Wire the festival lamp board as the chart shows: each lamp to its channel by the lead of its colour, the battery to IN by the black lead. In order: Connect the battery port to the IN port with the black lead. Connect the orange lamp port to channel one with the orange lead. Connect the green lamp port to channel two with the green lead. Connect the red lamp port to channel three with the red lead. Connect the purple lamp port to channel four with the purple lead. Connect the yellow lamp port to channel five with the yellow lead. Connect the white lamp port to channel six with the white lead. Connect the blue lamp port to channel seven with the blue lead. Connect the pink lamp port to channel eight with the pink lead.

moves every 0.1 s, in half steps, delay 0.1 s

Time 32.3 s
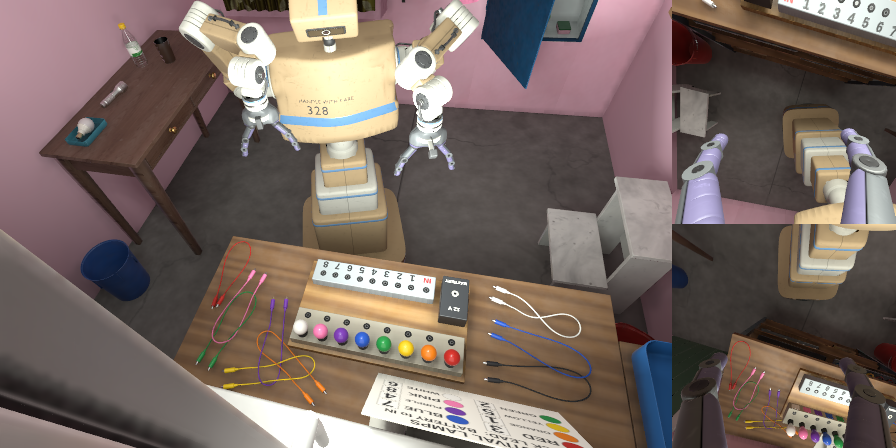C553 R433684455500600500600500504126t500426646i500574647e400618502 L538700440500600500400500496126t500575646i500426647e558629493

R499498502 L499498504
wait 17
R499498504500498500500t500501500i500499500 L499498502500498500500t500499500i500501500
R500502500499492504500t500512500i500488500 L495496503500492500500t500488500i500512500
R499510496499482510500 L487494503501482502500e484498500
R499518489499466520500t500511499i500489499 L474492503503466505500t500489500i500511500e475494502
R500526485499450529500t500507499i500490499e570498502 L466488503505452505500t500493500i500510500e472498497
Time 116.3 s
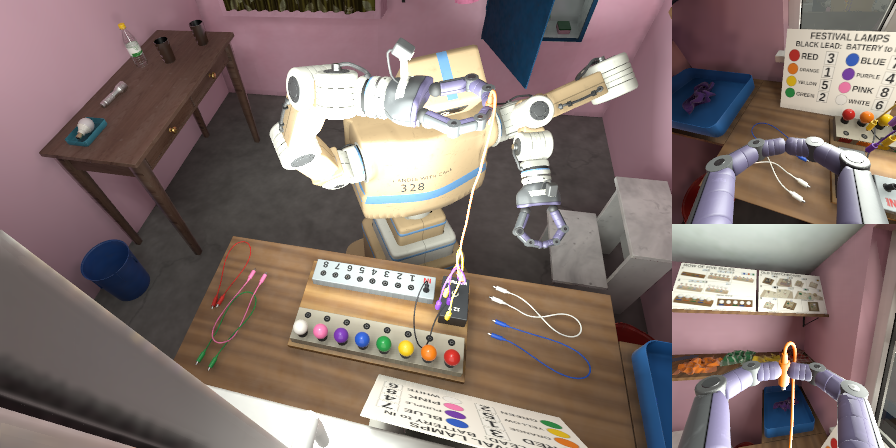C553 R541587356591490459459501409004t500490629i500510630e460641412 L593696368500555416400500499000t500508629i500495630e639646449

hold
hold
hold
hold
hold
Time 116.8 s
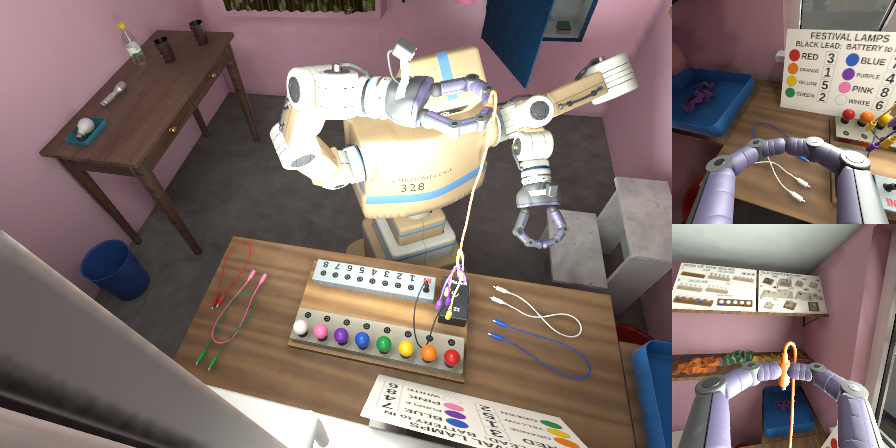C553 R541587356591490459459501409004t500490629i500510630e460642411 L593696368500555416400500499000t500508629i500495630e639646449

B500498497
B497491488
B492481474
B488471459
B484462445
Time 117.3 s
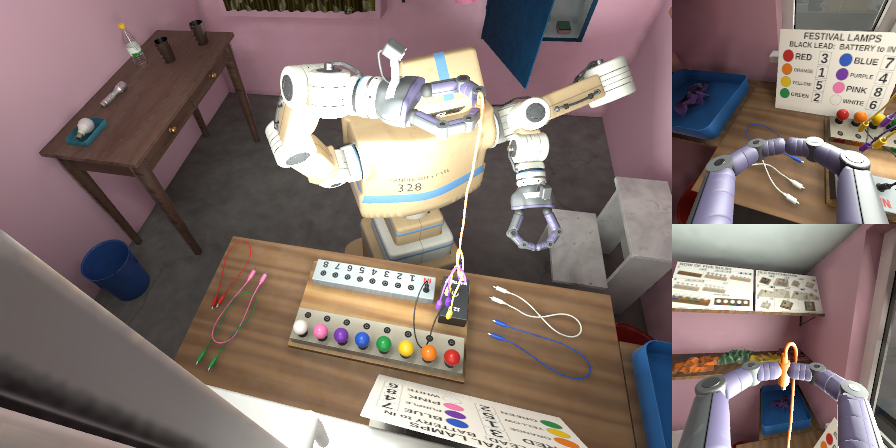C553 R531587356588491454454501411004t500490629i500510630e448642418 L583696366496555416400499504000t500508629i500495630e629646443

B480456436
B477450427
B476447424
B476447423
Li500501499 B476449425
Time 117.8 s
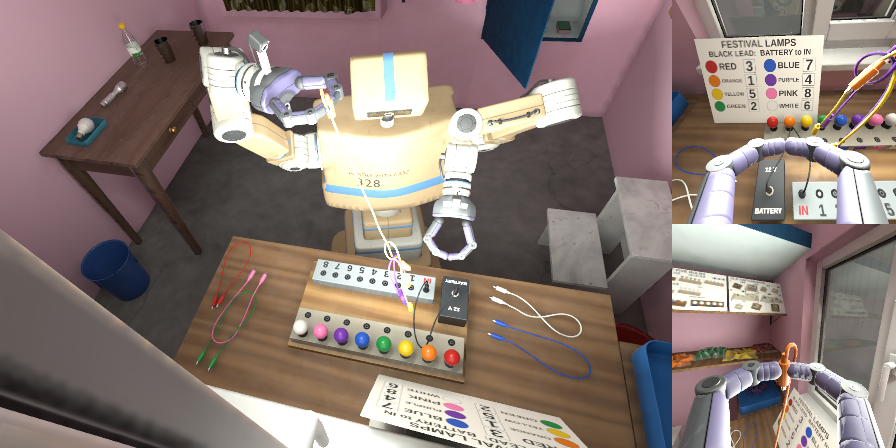C553 R480587366576490436436501423004t500490629i500510630e417641441 L534696364478555419403500526000t500508629i500495630e599646430

B478452430
B482458440
B486466452
B490476466
Li500502499 B494487482
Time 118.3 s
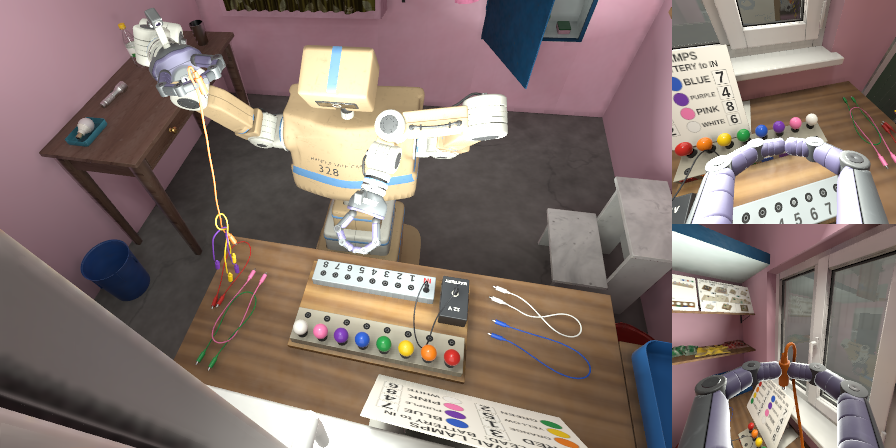C553 R429587389559490420420501440004t500490629i500510630e386641478 L481696375460555427412500548000t500508629i500495630e560647423

hold
hold
hold
hold
hold
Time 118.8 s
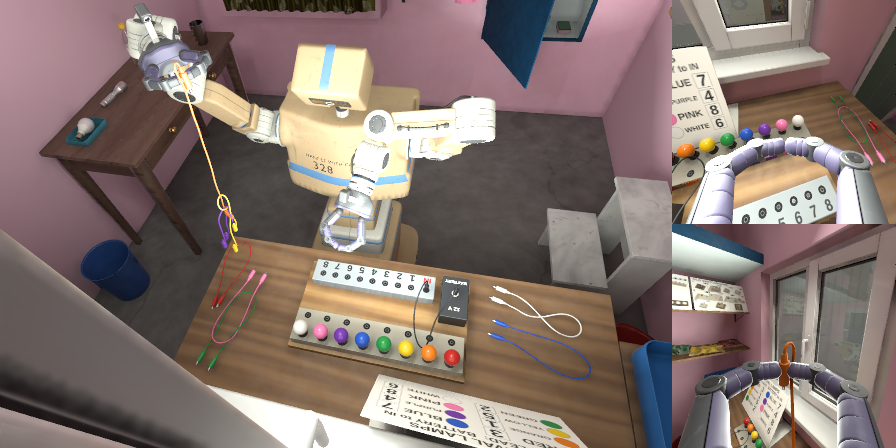C553 R427587391557490419418501442004t500490629i500510630e385641480 L477696376458555428413500550000t500508629i500495630e557647423

hold
hold
hold
hold
Li500503499
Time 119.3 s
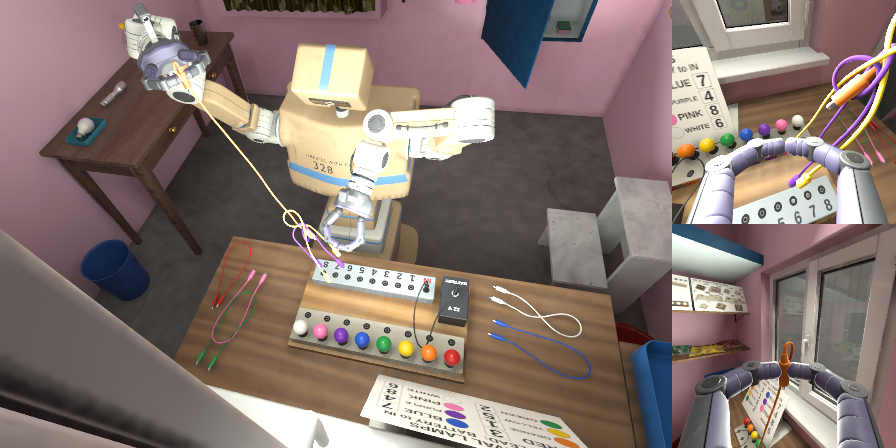C553 R426587392558490419418501442004t500490629i500510630e385642480 L477696376458555427413500550000t500508629i500495630e557646423

hold
hold
hold
hold
hold
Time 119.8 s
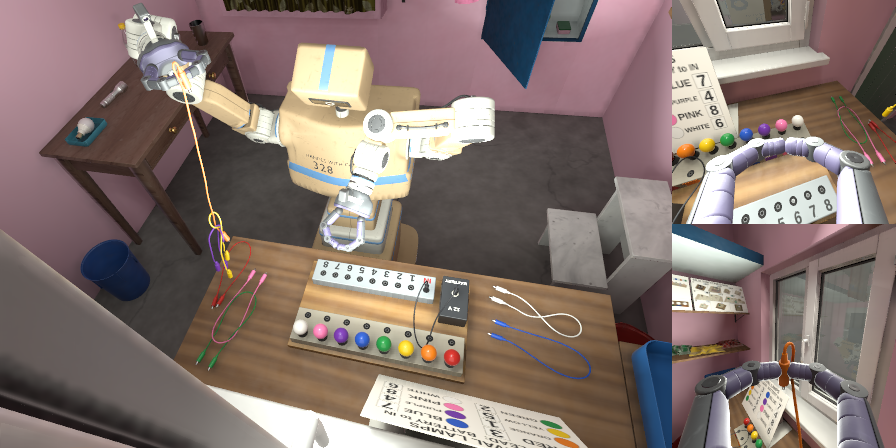C553 R426587392558490419418501442004t500490629i500510630e385642480 L477696376458555427413500550000t500508629i500495630e558646423

hold
hold
hold
hold
hold
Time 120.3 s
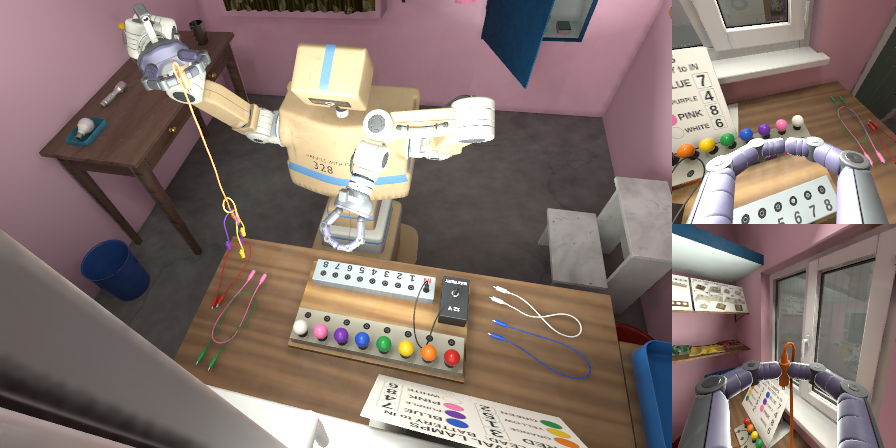C553 R426587392558490419418501442004t500490629i500510630e385642480 L477696376458555427413500550000t500508629i500495630e558646423

hold
hold
hold
hold
Li500502498
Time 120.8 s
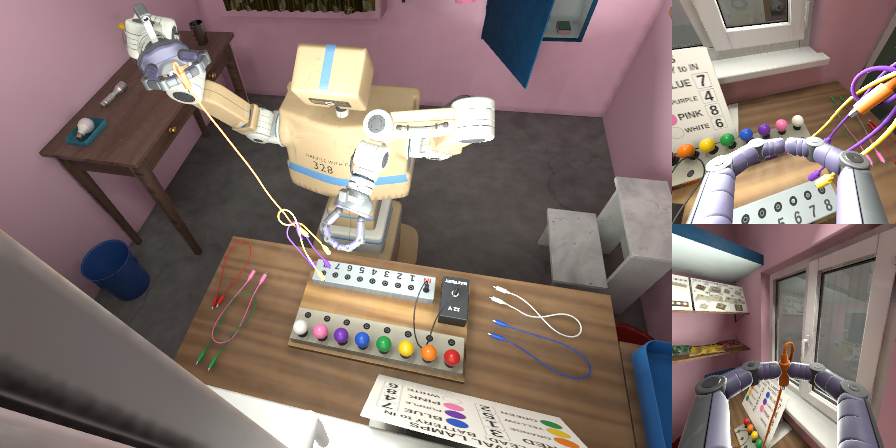C553 R426587392558490419418501442004t500490629i500510630e385642480 L477696376458555427413500550000t500508629i500495630e558646423

hold
hold
Li500502499
hold
hold
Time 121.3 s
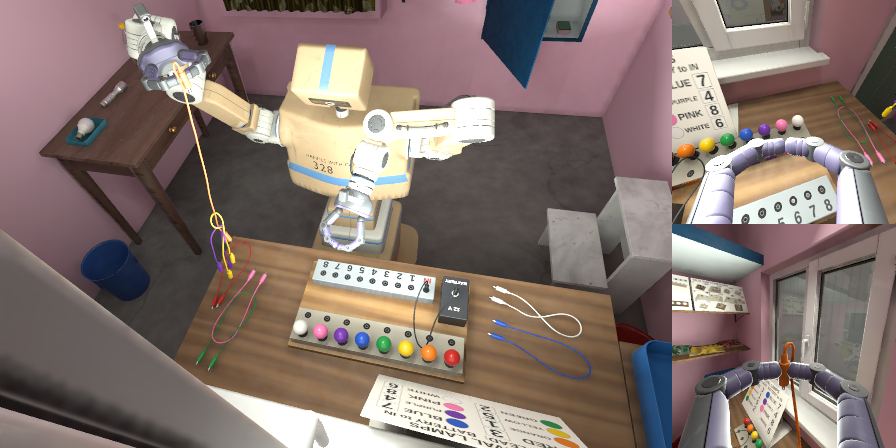C553 R426587392558490419418501442004t500490629i500510630e385642480 L477696376458555427413500550000t500508629i500495630e558646423

hold
hold
hold
hold
hold
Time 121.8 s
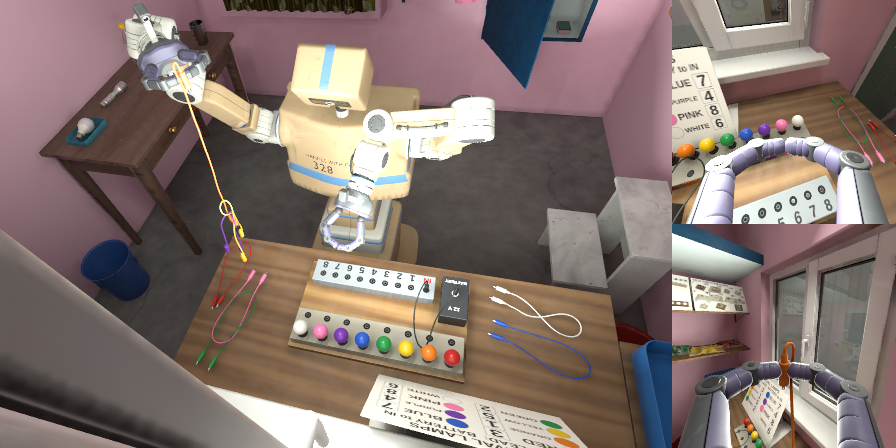C553 R426587392558490419418501442004t500490629i500510630e385642480 L477696376458555427413500550000t500508629i500495630e558646423

hold
hold
hold
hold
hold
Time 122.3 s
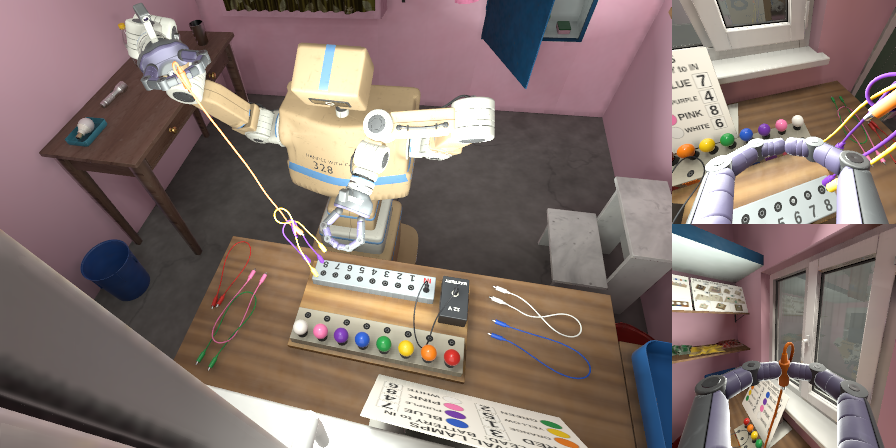C553 R426587392558490419418501442004t500490629i500510630e385642480 L477696376458555427413500550000t500508629i500495630e558646423

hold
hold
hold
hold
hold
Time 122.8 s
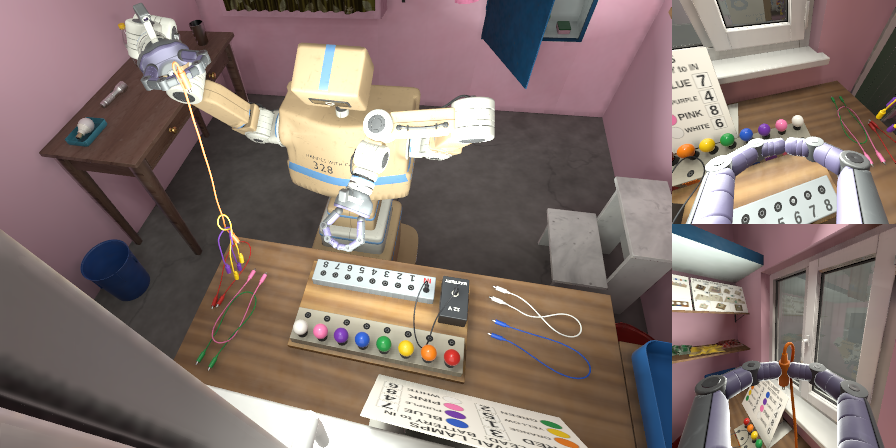C553 R426587392558490419418501442004t500490629i500510630e385642480 L477696376458555427413500550000t500508629i500495630e558646423

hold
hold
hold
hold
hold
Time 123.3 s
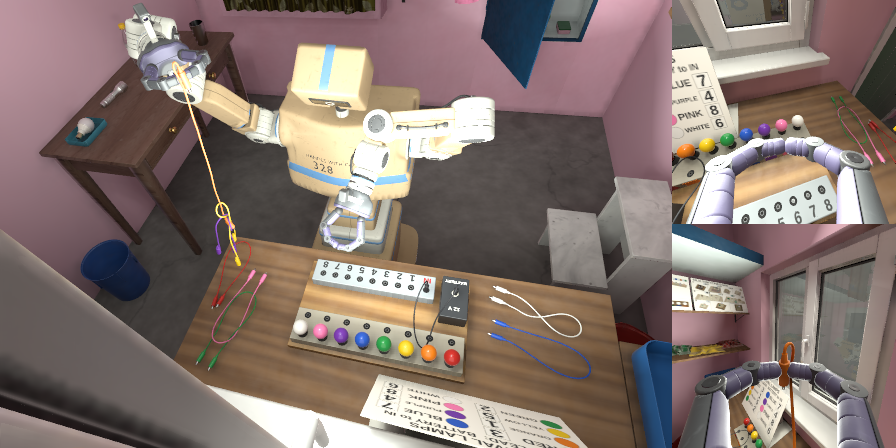C553 R426587392558490419418501442004t500490629i500510630e385642480 L477696376458555427413500550000t500508629i500495630e558646423

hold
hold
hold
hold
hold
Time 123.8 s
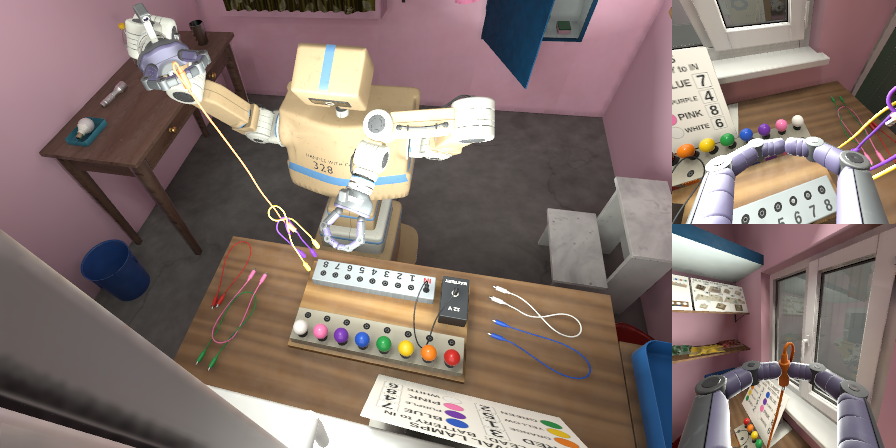C553 R426587392558490419418501442004t500490629i500510630e385642480 L477696376458555427413500550000t500508629i500495630e558646423

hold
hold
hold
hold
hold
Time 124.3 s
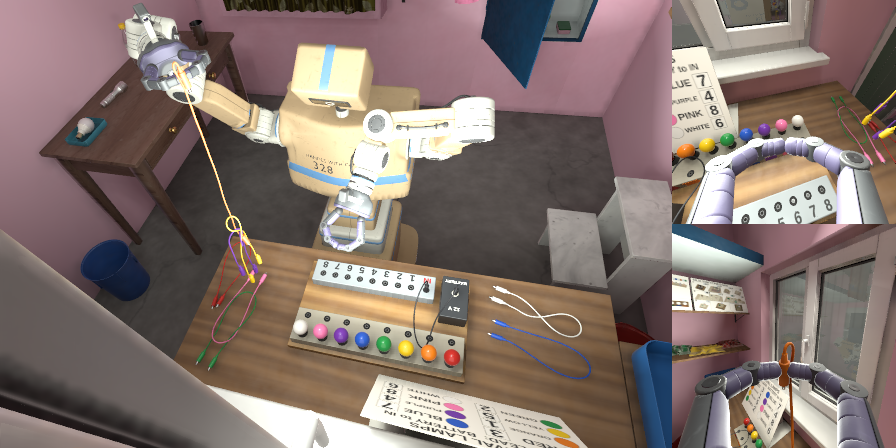C553 R426587392558490419418501442004t500490629i500510630e385642480 L477696376458555427413500550000t500508629i500495630e558646423

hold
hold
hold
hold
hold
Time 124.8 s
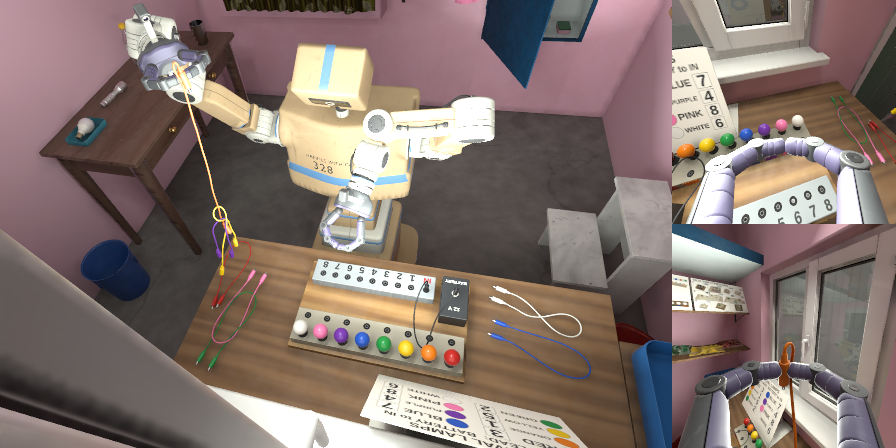C553 R426587392558490419418501442004t500490629i500510630e385642480 L477696376458555427413500550000t500508629i500495630e558646423

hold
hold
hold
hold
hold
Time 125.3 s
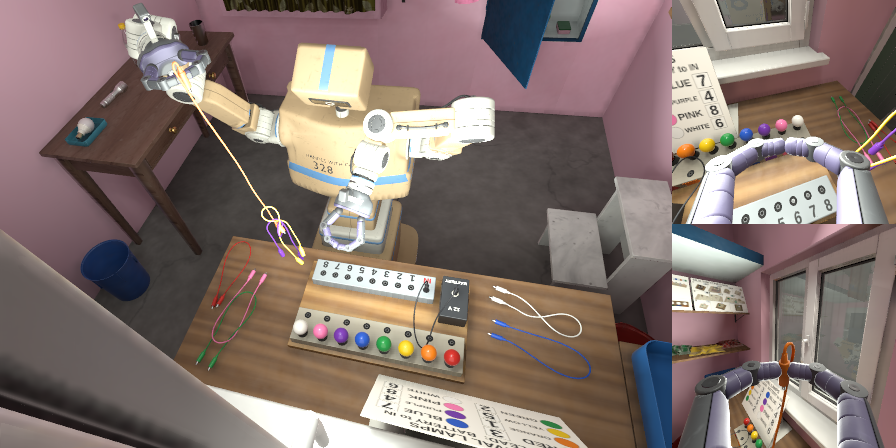C553 R426587392558490419418501442004t500490629i500510630e385642480 L477696376458555427413500550000t500508629i500495630e558646423

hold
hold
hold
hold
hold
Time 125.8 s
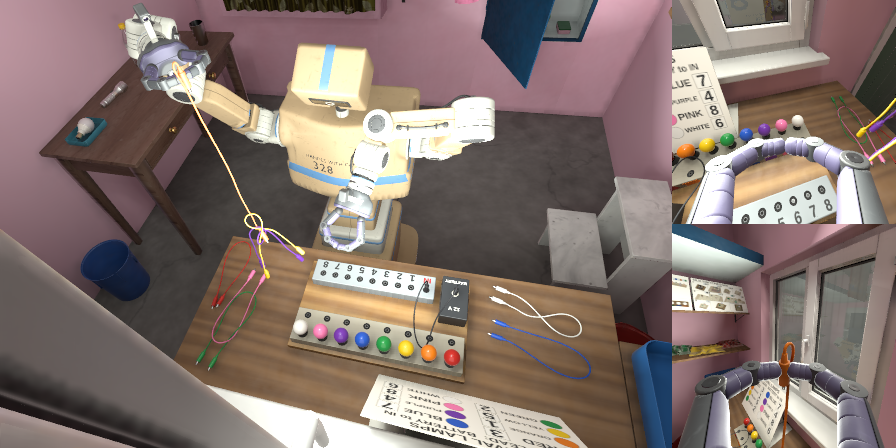C553 R426587392558490419418501442004t500490629i500510630e385642480 L477696376458555427413500550000t500508629i500495630e558646423

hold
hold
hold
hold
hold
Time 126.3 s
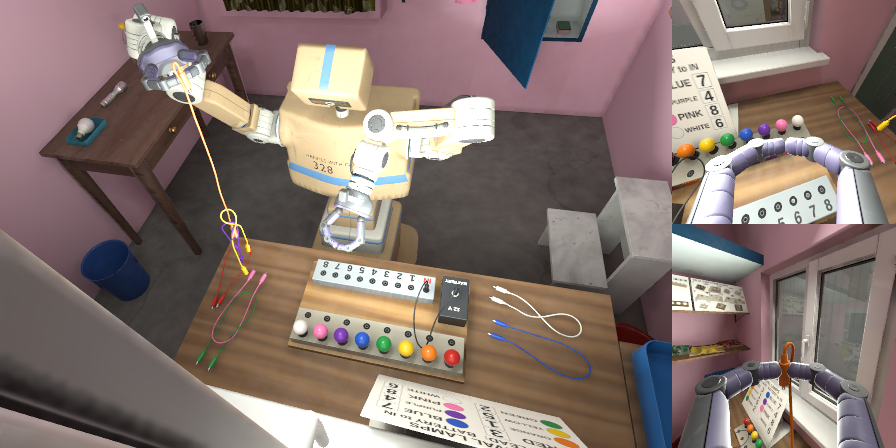C553 R426587392558490419418501442004t500490629i500510630e385642480 L477696376458555427413500550000t500508629i500495630e558646423

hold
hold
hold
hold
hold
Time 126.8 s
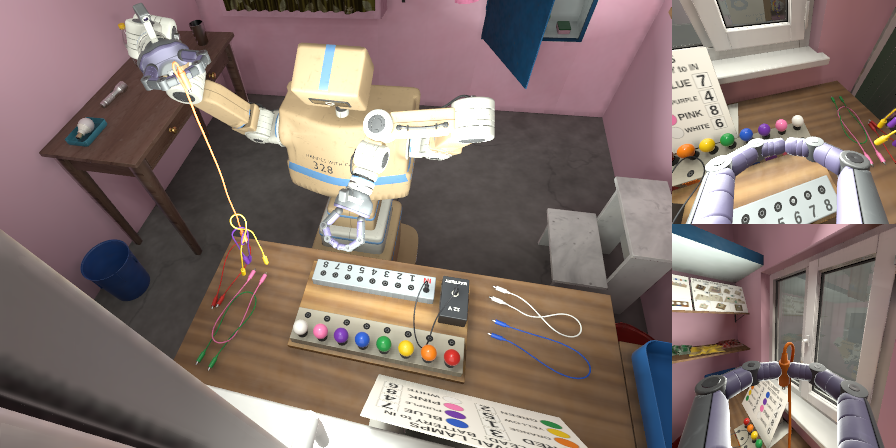C553 R426587392558490419418501442004t500490629i500510630e385642480 L477696376458555427413500550000t500508629i500495630e558646423

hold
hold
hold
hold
Li500503499
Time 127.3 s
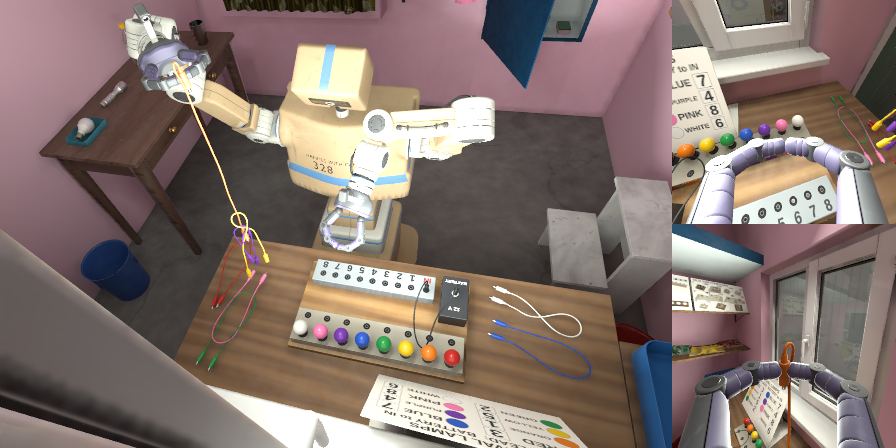C553 R426587392558490419418501442004t500490629i500510630e385642480 L477696376458555427413500550000t500508629i500495630e558646423

hold
hold
hold
hold
hold
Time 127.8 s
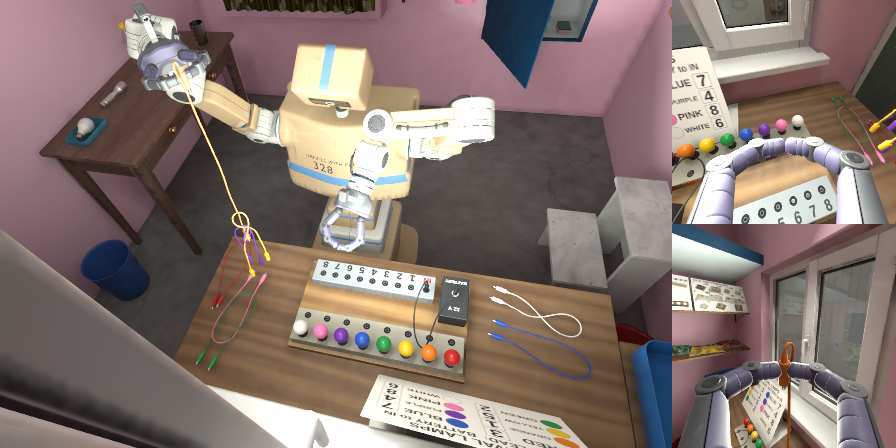C553 R426587392558490419418501442004t500490629i500510630e385642480 L477696376458555427413500550000t500508629i500495630e558646423

hold
hold
hold
hold
hold
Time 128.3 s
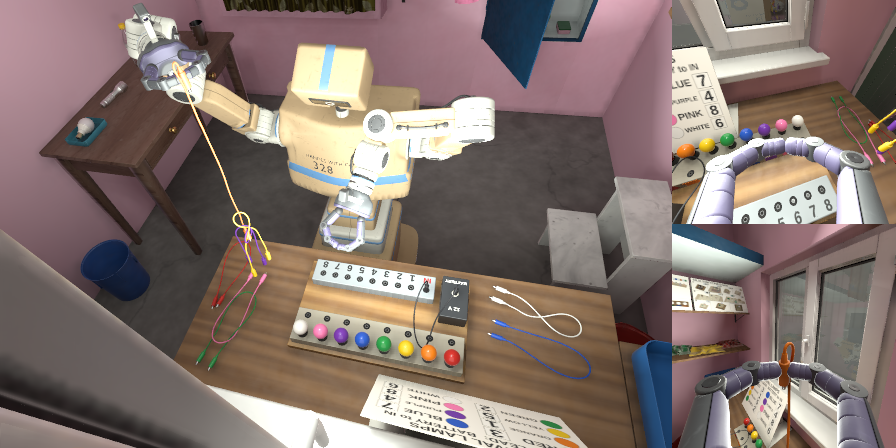C553 R426587392558490419418501442004t500490629i500510630e385642480 L477696376458555427413500550000t500508629i500495630e558646423

hold
hold
Li500502499
hold
hold
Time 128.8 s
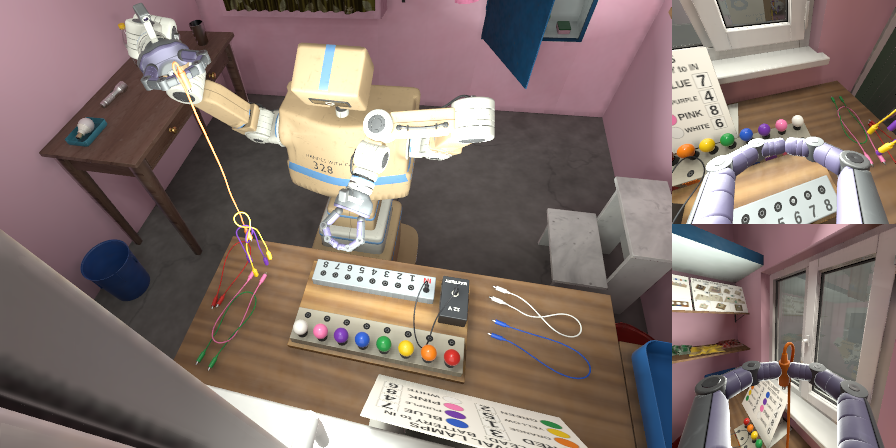C553 R426587392558490419418501442004t500490629i500510630e385642480 L477696376458555427413500550000t500508629i500495630e558646423

hold
hold
hold
hold
hold
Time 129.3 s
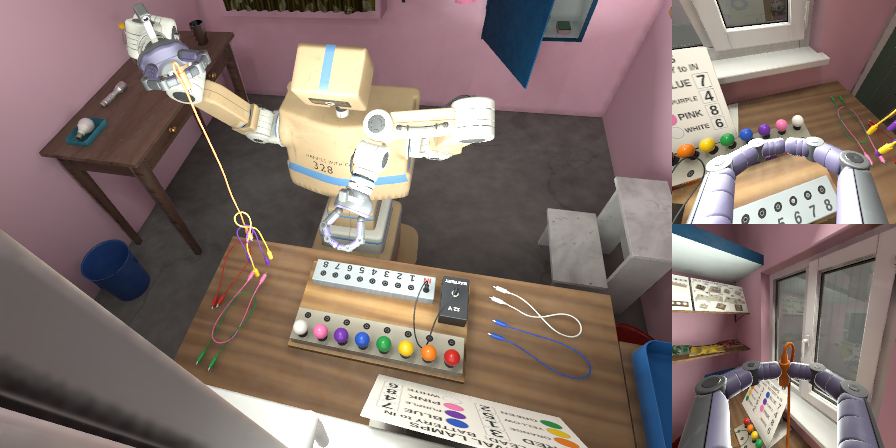C553 R426587392558490419418501442004t500490629i500510630e385642480 L477696376458555427413500550000t500508629i500495630e558646423

hold
hold
hold
hold
hold
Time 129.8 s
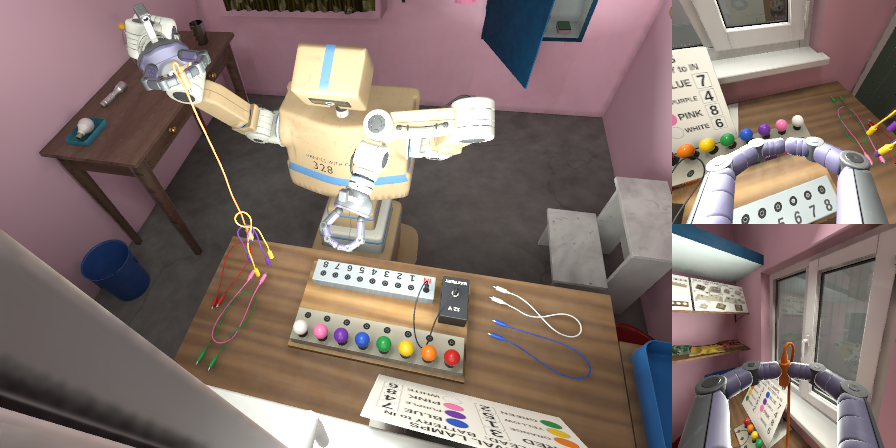C553 R426587392558490419418501442004t500490629i500510630e385642480 L477696376458555427413500550000t500508629i500495630e558646423

hold
hold
hold
hold
R507504506502500501500
R513512512503502503500
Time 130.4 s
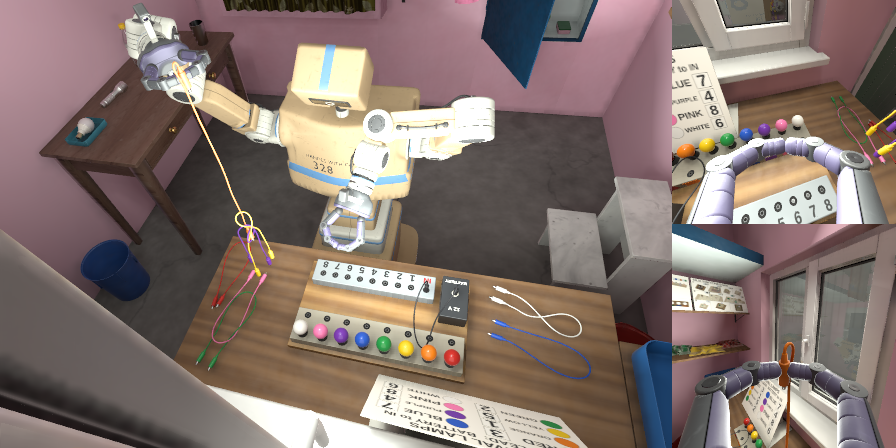C553 R426587392558490419418501442004t500490629i500510630e384642480 L477696376458555427413500550000t500508629i500495630e558646423

R522526518505504503500
R529536522509504506500
R535546526511504507500
R537550524512506507500 Li500501499
R531552515511506507500
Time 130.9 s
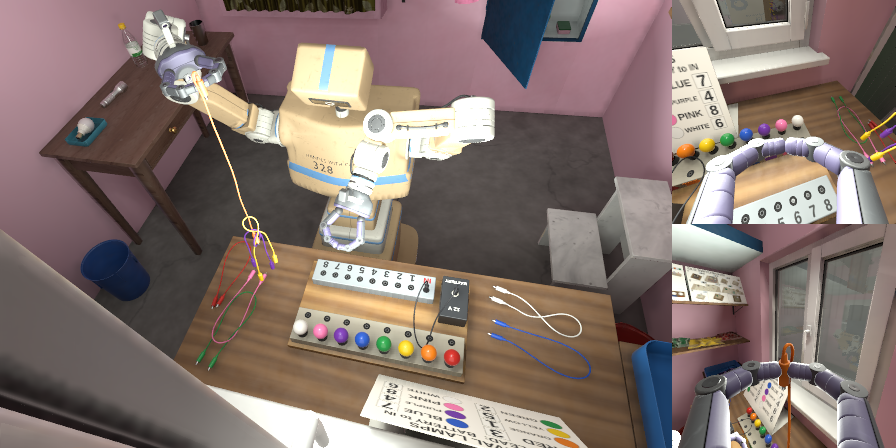C553 R431595395555497417417501445004t500490629i500510630e380643483 L477696376458555427413500550000t500508629i500495630e558646423

R520552501511504507500
R507550483
R498546470505502503500
R493546463503502503500
R494546461505502503500
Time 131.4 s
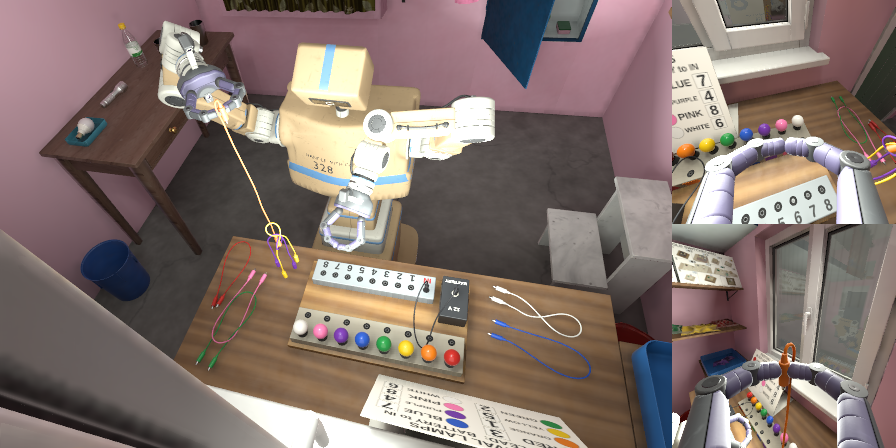C553 R435608394552505415415501448004t500490629i500510630e376646482 L477696376458555427413500550000t500508629i500495630e558647423

R492546461 Li500502499
R492544461503500503500
R490546460
R491546463501502502500t500515490i500476483
R492548461t500512493i500481488
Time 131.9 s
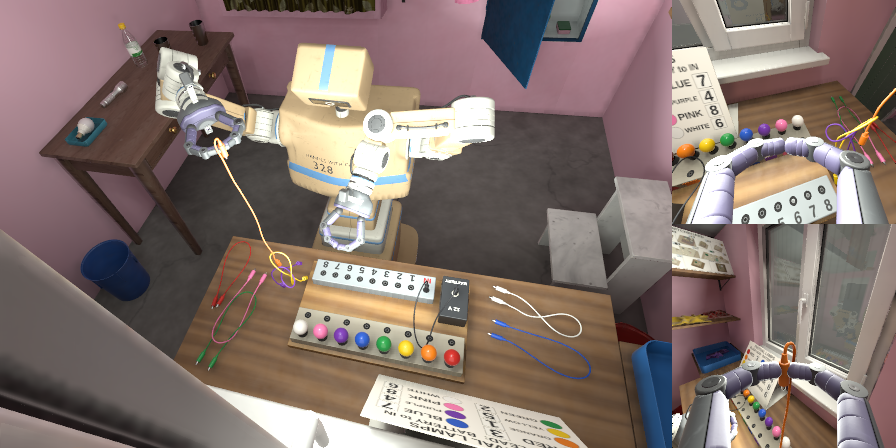C553 R432621383551509415414501449004t500490629i500510630e373651477 L477696376458555427413500550000t500508629i500495630e558646423

R492548461t500508496i500486492
R491548463
R491548464t500509495
R491548464
R493548463 Li500503499
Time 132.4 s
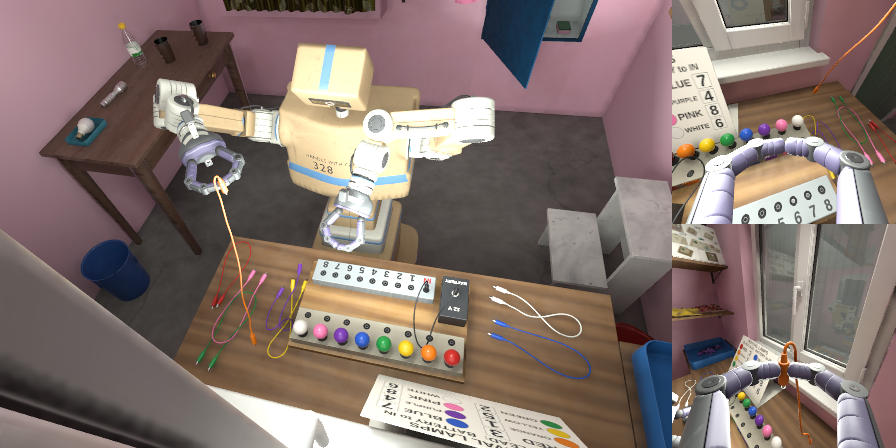C553 R429635371550510414414501450005t500489630i500510631e369660470 L477696376458555427413500550000t500508629i500495630e558646423

R493548463
R491550463
R492548467
R494548469
R495548474
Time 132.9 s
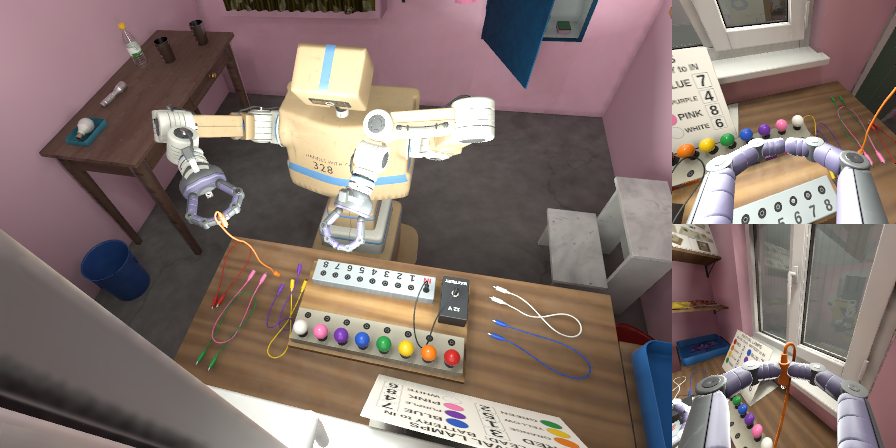C553 R427649362550510414414501449004t500489630i500510631e367667465 L477696376458555427413500550000t500508629i500495631e558646423

R496548478
R496544482
R497538487
R498528491
R501518496
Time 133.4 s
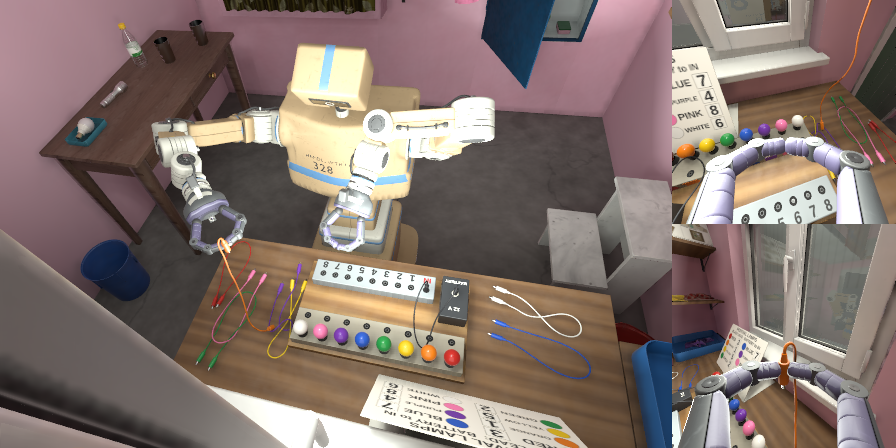C553 R425660357550510414414501450004t500489630i500510631e365673463 L477696376458555427413500550000t500508629i500495631e558646423

R502506499
R502500501 Li500502498
hold
hold
Li500502499
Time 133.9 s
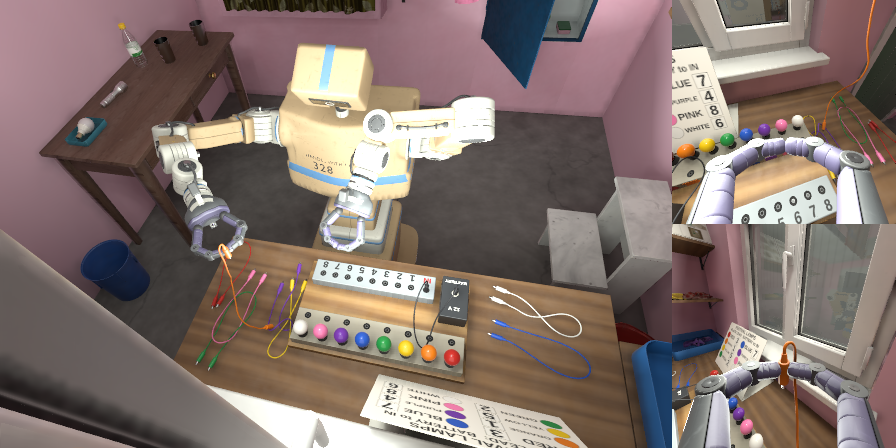C553 R425662356550510414414501449004t500489630i500510631e365674462 L477696376458555427413500550000t500508629i500495630e558646423

hold
hold
hold
hold
hold
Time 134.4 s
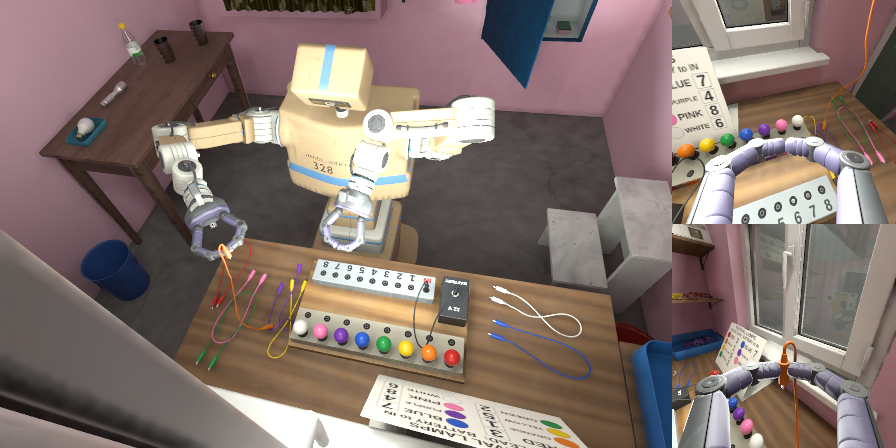C553 R425662356550510414414501449004t500489630i500510631e365674462 L477696376458555427413500550000t500508629i500495630e558646423

hold
hold
hold
hold
R502490501
R502478501
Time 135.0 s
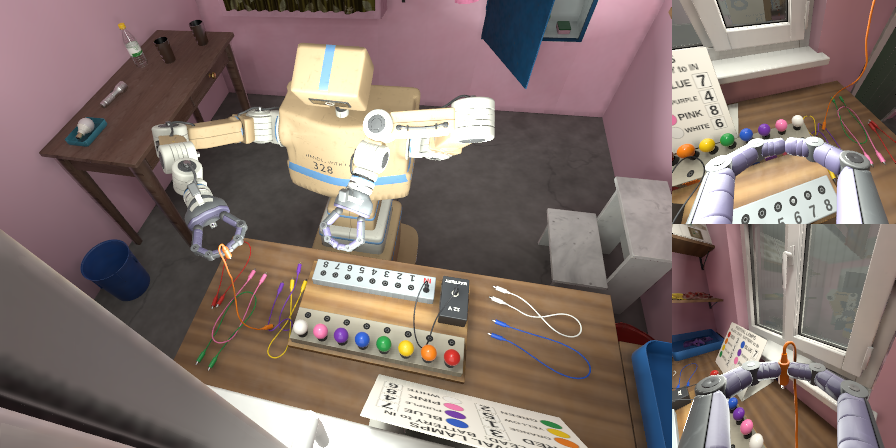C553 R425662355550510414414501449004t500489630i500510631e365674462 L477696376458555427413500550000t500508629i500495630e558646423

R501460496
R499444496 L501498502
R501428496 L499502504
R502414499 L497510505
R507402504 L494518507
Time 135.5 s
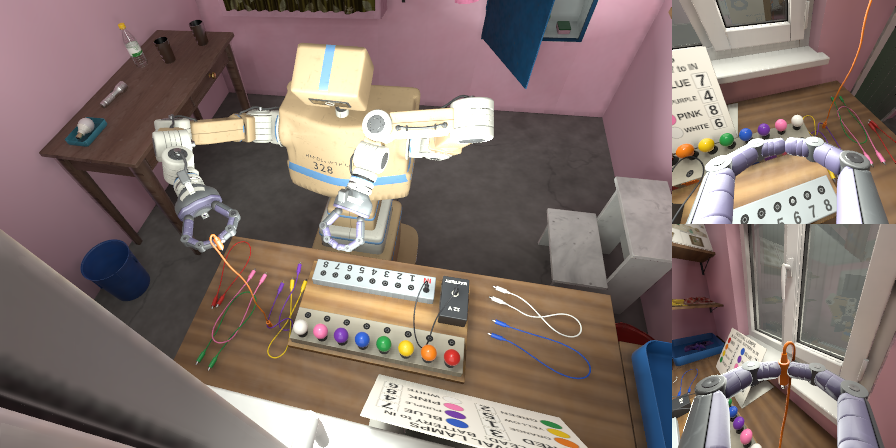C553 R425650354551510414414501449004t500489630i500510631e369668461 L476697376458555427413500550000t500508629i500495630e557646423

R516394510500504500500 L490524508
R539400517500508500500 L490526508
R565420520500514500500t500510494i500484490 L492520506
R596442521500522500500 L497510505
R616460523500526500500
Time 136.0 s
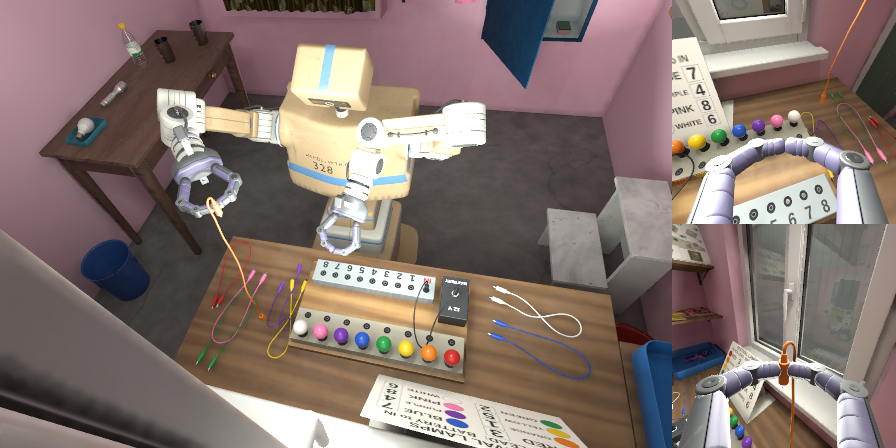C553 R436626357543510410410501457004t500489630i500510631e388651462 L474703377458555427413500550000t500508629i500495630e552648421

R620474522500526500500t500512493i500481488
R609480519500524500500t500511493i500482488
R577486514500518500500t500509494i500485490
R547490510500512500500t500509495i500485491
R519494507
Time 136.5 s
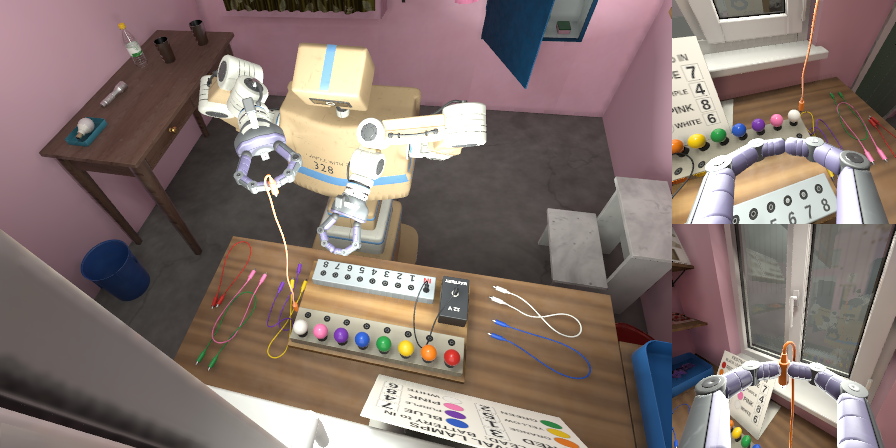C553 R459621360527510404404501473004t500489630i500510631e410643463 L474703377458555427413500550000t500508629i500495630e552648421

hold
hold
hold
hold
hold
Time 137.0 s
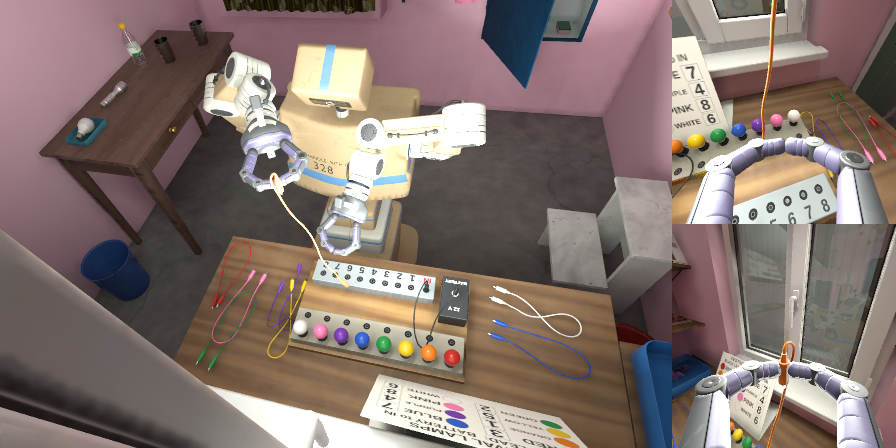C553 R460621360526510404404501474004t500489630i500510631e412643463 L474703377458555427413500550000t500508629i500495630e552648421

hold
R497498505
hold
hold
hold
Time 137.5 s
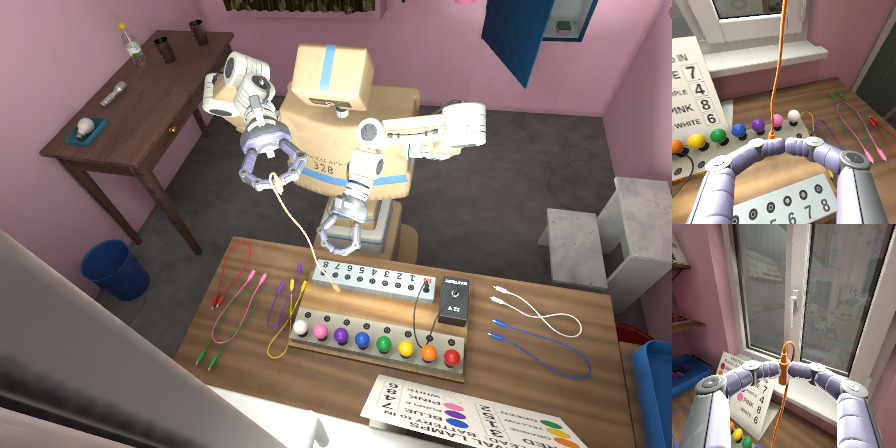C553 R460621361526510404404501474004t500489630i500510631e411643463 L474703377458555427413500550000t500508629i500495630e552648421

hold
hold
hold
hold
hold
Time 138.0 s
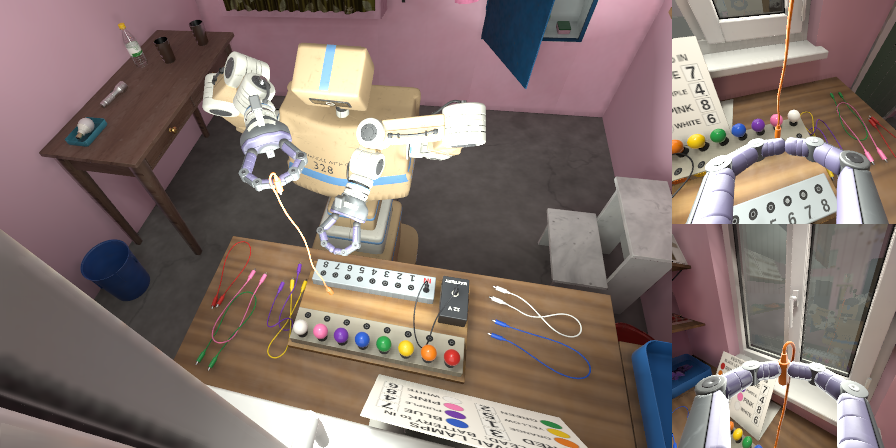C553 R460621361526510404404501474004t500489630i500510631e411643463 L474703377458555427413500550000t500508629i500495630e552648421

hold
hold
hold
hold
hold
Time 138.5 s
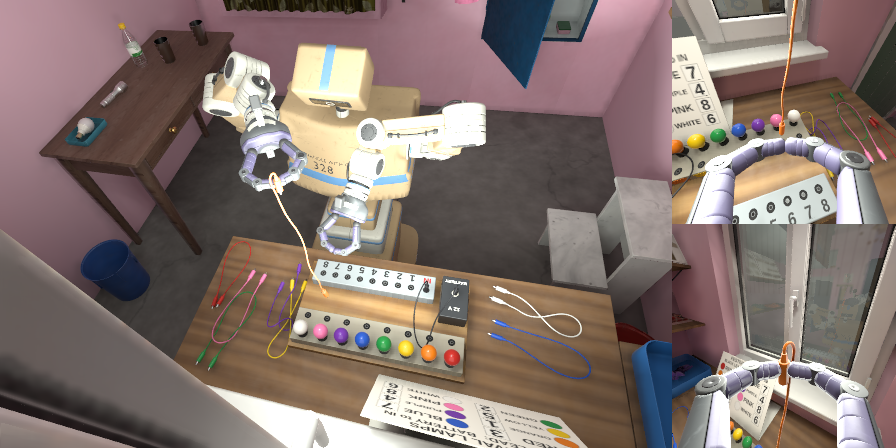C553 R460621361526510404404501474004t500489630i500510631e411643463 L474703377458555427413500550000t500508629i500495630e552648421

hold
hold
hold
hold
B499502500
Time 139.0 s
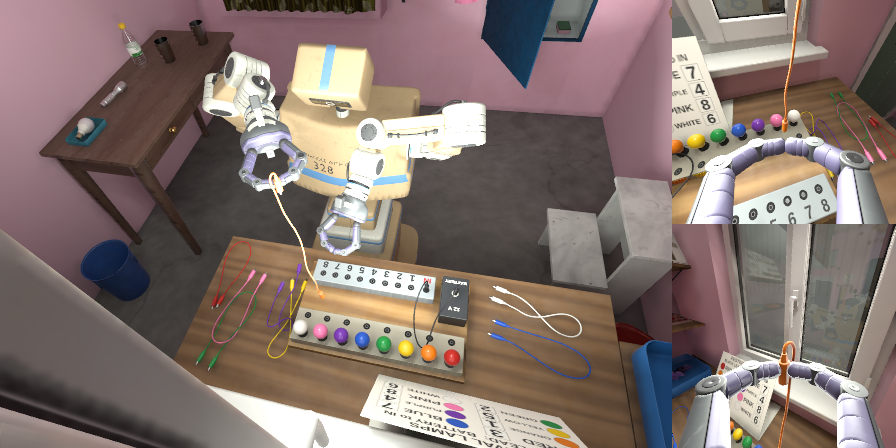C553 R460621361526510404404501474004t500489630i500510631e411643463 L474703377458555427413500550000t500508629i500495630e552648421

B496510500
B491521501
B487532501
Li500503499 B483540501
B480550501
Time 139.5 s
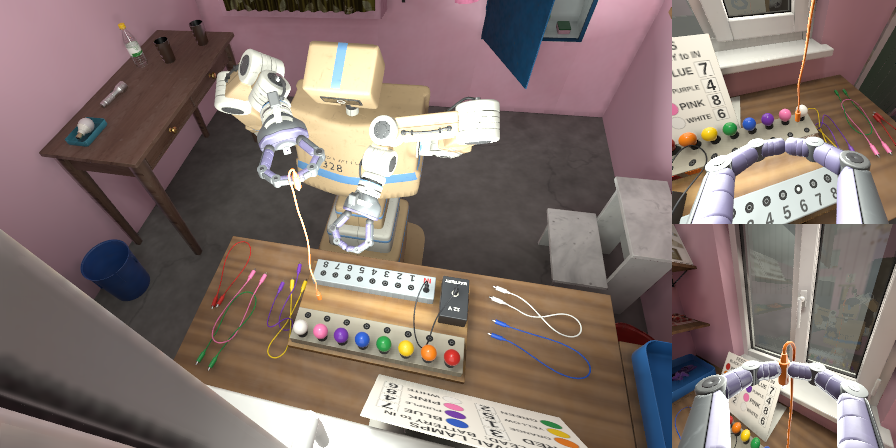C553 R473621362527510404404502473004t500489630i500510631e425643465 L487703379459555427413500550000t500508629i500495630e566648423

B478554501
B476558502
B475560502
B475559502
B477555501
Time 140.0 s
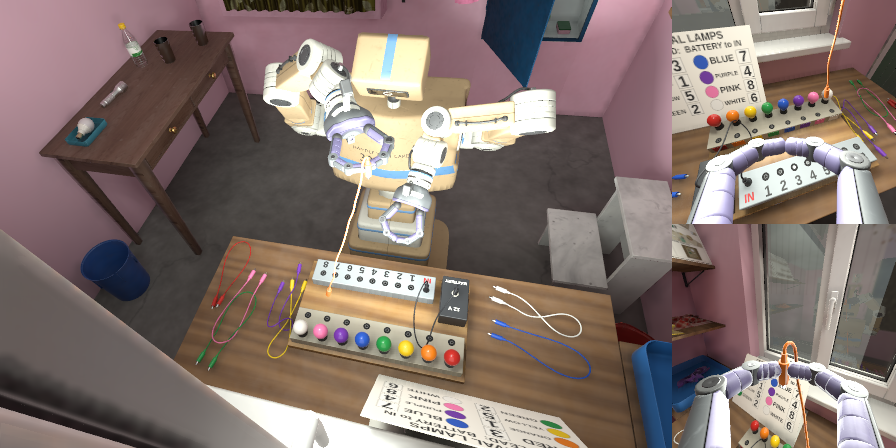C553 R502621366527510404404501473004t500489630i500510631e449643468 L516703383459555427413500549000t500508629i500495630e591648427

B480549501
B483540501
B487531501
R495496505 Li500502498 B491521501
hold
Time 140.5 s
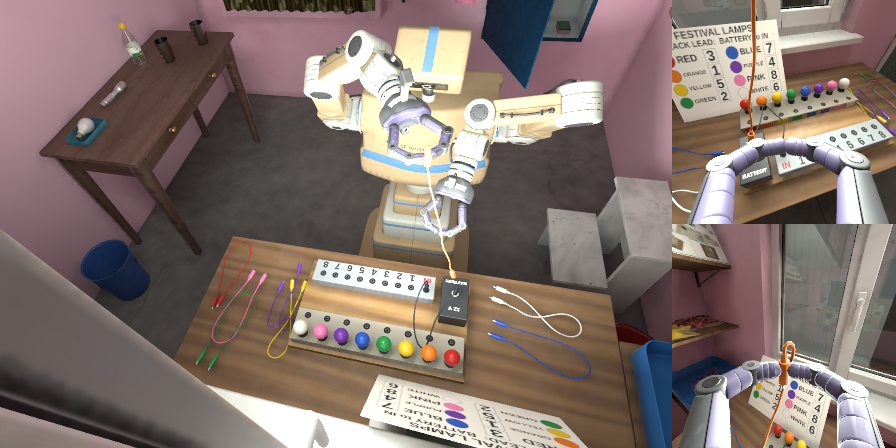C553 R526621369527510404404501473004t500489630i500510631e476643471 L540703386459555427413500549000t500508629i500495630e617648431

hold
Li500502499
hold
hold
hold
